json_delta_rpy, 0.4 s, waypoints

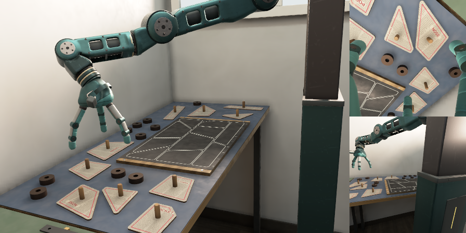R 452 393 1002, 0 0 -100, 100 -1 0, 148, tips 0 -83 153, 72 41 153, -72 41 153. Base. Camera -77 1104 1287, 38 -89 -27, -93 -37 -6

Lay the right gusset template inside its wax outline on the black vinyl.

{"arm": {"position": {"x": -1.9, "y": 6.0, "z": -22.4}, "rotation": {"roll": -0.8, "pitch": 0.0, "yaw": -18.0}, "grip": 0.78, "thumb": {"thumb_x": 0.0, "thumb_y": 15.2, "thumb_z": 0.1}, "index": {"index_x": -17.0, "index_y": -9.6, "index_z": 0.2}, "middle": {"middle_x": 17.0, "middle_y": -9.6, "middle_z": 0.2}}}
